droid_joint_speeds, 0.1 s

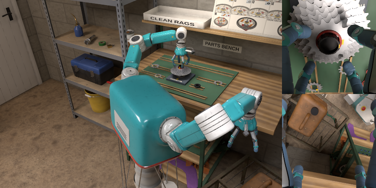R joints 21 140 -7 127 -42 73 115, 294 -383 1002, 0 0 -100, 0 100 0, 126, tips 0 -73 123, 72 0 123, 0 72 123, -72 0 123. L joints 91 80 -67 94 -75 101 -71, 477 382 983, -1 0 -100, -30 -96 0, 67, tips 0 41 123, 40 0 123, 0 -40 124, -40 0 123. Torso joints 326. Base. Camera -417 -983 1824, 33 77 -55, 90 -44 -7

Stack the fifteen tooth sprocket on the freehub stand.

[0.00, 0.00, 0.01, 0.00, 0.00, 0.00, 0.00, 0.00, 0.000, 0.000, 0.000, 0.000, 0.000, 0.000, 0.000, 0.000, 0.000, 0.000, 0.000, 0.000, 0.01, 0.09, 0.03, -0.08, 0.01, 0.07, -0.15, 0.42, 0.000, 0.000, 0.000, 0.000, 0.000, 0.000, 0.000, 0.000, 0.000, 0.000, 0.000, 0.000, 0.000, 0.000, 0.000, 0.00]
